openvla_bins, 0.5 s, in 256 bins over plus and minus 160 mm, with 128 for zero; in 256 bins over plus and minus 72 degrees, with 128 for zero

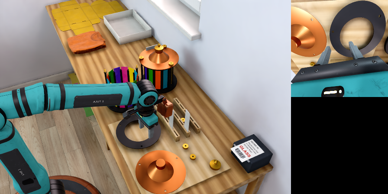R 3 147 1277, 2 73 69, -58 -56 60, 58. Camera 1072, -3 -73 -68

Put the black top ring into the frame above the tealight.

131 145 139 128 129 129 135
